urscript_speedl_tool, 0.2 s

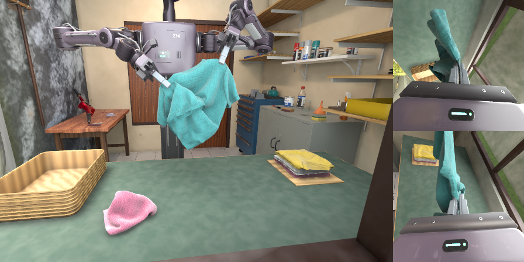R -107 34 752, 75 60 -27, -4 -37 -93, 4. L 92 -49 785, -31 78 -54, 23 -50 -84, 3. Base. Camera 453, 0 27 96, 100 0 0

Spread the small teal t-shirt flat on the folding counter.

speedl(in_tool([-0.030, -0.032, 0.066, 0.15, 0.41, 0.17]), a=5) # right
rq_move(254) # right
speedl(in_tool([-0.017, 0.000, -0.011, 0.07, 0.00, -0.04]), a=5) # left
rq_move(244) # left
set_base([0.000, 0.000, 0.00])
